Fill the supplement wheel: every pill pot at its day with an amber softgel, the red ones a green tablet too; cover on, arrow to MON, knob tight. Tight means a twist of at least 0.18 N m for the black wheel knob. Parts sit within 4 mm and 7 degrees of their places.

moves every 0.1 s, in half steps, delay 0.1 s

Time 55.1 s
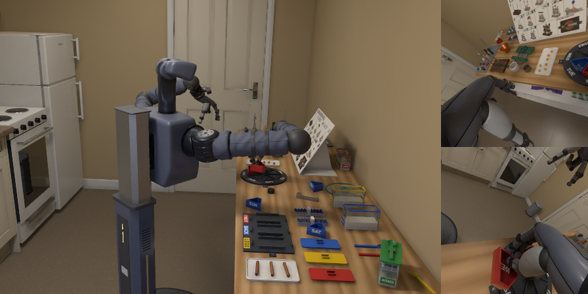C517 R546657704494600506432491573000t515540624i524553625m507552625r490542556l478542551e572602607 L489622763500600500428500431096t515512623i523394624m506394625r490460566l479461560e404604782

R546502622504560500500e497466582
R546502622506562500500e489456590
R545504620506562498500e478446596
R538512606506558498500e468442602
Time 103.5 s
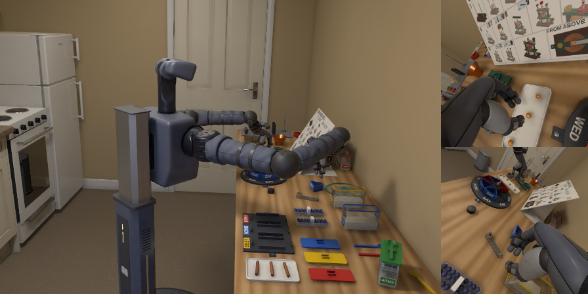C517 R606647647497600506491494599015t515532624i523562626m507562625r490540566l478539559e556611568 L564667780503600502426503433020t515471625i523436625m507436625r491460566l478461560e463622766

L498518501
hold
hold
hold
L502520499
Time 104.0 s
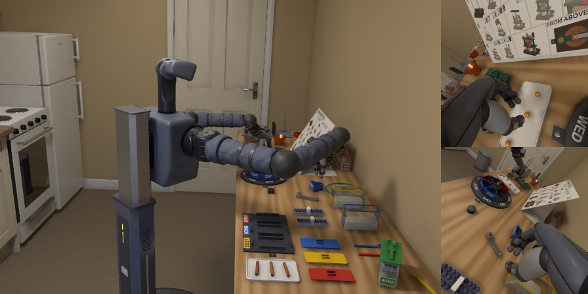C517 R606648647497600506491494599015t515532624i523562626m507562625r490540566l478539559e556611568 L564670780503600502426504433020t515471625i523436625m507436625r491460566l478461560e463624766

L502542499501498502500
L500550500
L500542500502500499500
L498526501
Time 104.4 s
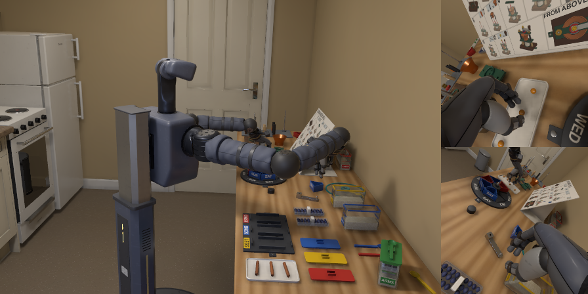C517 R606648647497600506491494599015t515532624i523562626m507562625r490540566l478539559e556611568 L564677780502600502426503432020t515471625i523436625m507436625r491460566l478461560e464627765

hold
hold
hold
Lt500494500i500504500m500505500
hold
